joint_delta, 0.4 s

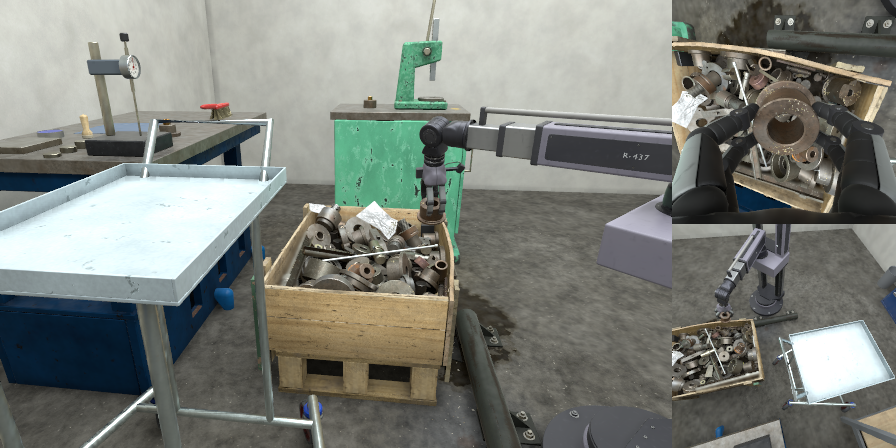R joints -14 66 66 -15 -85 -128, 681 96 434, 15 -23 -96, -78 57 -26, 56, tips 19 -34 146, 18 39 146, -18 40 146, -18 -36 146. Torso joints 531. Camera -153 1117 868, 74 -57 -36, -61 -79 -1

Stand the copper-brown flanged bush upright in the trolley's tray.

R500500500499500500485t499524493i501460487m501460488r501536488 T548
